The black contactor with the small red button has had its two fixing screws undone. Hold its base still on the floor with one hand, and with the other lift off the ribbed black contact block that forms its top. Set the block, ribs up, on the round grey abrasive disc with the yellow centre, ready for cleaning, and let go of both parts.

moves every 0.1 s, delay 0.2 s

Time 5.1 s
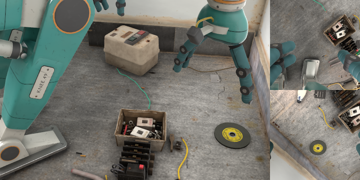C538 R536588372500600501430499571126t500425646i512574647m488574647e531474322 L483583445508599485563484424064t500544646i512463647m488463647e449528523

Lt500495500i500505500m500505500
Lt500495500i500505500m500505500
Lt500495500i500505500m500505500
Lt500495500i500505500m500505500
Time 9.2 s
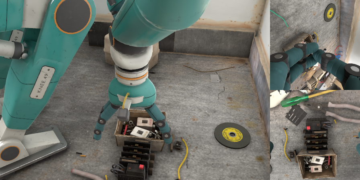C538 R498621368500600500401500515126t500425646i512574647m488574647e511510315 L502609454547569446564430467000t500505644i512497646m488497646e407550515

R501521500e504519504 L501521500e498522494
R500518501e503517503 L500518500e498519495
R500514500e504514502 L500514500e497517495
R500509500e503508502 L500508500e498511495
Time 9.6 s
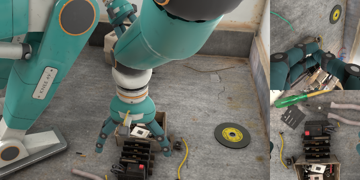C538 R499632368500600500401500516126t500425646i512574647m488574647e513519317 L502619454547569446563430467000t500505644i512497646m488497646e406560512

Lt500499500
hold
L500501500
Li500502500m500502500
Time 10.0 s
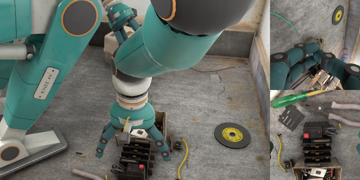C538 R498635368500600500401500515126t500425646i512574647m488574647e514523317 L502621454547569446563430467000t500505644i512497646m488497646e405565510

hold
hold
Li500501499m500501499
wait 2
Lt500498499
R500501501t500503500i500497500m500497500
R500507509t500512500i500488500m500488500
R500515518
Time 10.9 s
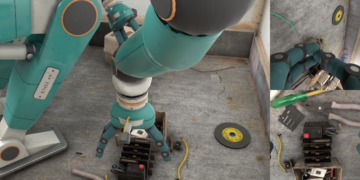C538 R499635368500600500401500516126t500425646i512574647m488574647e514523318 L502621454547569446564430467000t500505644i512497646m488497646e405565510

R499525521t500510499i500489499m500489499
R499532519t500507499i500489499m500490499
R500533513t500506500i500489500m500489500
R500531506t500506500i500488500m500488500
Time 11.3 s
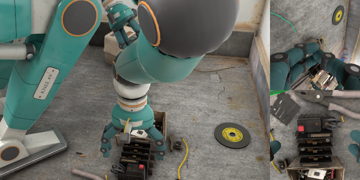C538 R498643375500600500401500516104t500438645i512559647m488559647e512532321 L502621454547569446564430467000t500505644i512497646m488497646e405565510

R500524502t500506500i500487500m500487500
R499517501t500508500i500488500m500488500
R499511500t500508500i500488500m500488500
R499507499t500497500i500488500m500488500
